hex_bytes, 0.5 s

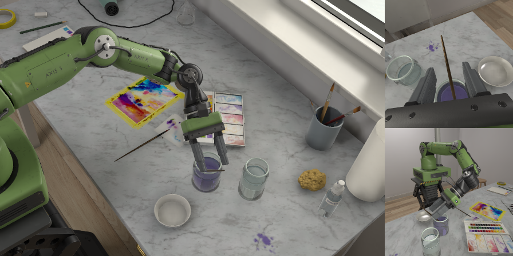R 108 923 652, 32 58 -75, -92 0 -39, 49. Camera 1050, 5 77 64, 100 -6 0

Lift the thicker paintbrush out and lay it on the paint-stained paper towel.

8067FF8727FC8047F9FED
